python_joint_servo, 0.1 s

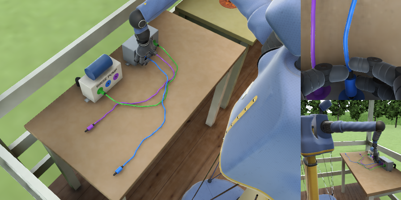R joints 99 50 -124 105 -74 -12 75, 706 -460 53, 2 -27 -96, 37 90 -24, 4, tips 0 -15 159, 15 6 161, -15 17 160. Torso joints 877. Base. Camera 242 643 1274, 22 -55 -81, -93 -37 0
arm.servo_j([1.723, 0.881, -2.163, 1.825, -1.290, -0.210, 1.313])
arm.gripper.move(0.004)
arm.move_thumb(0.000, -0.015, 0.159)
arm.move_index(0.015, 0.006, 0.161)
arm.move_middle(-0.015, 0.017, 0.160)
torso.move(0.877)
base.move(0.000, 0.000, 0.000)

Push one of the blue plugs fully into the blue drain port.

arm.servo_j([1.723, 0.879, -2.162, 1.821, -1.290, -0.208, 1.311])
arm.gripper.move(0.000)
arm.move_thumb(0.000, 0.001, 0.149)
arm.move_index(0.015, -0.007, 0.153)
arm.move_middle(-0.015, 0.005, 0.154)
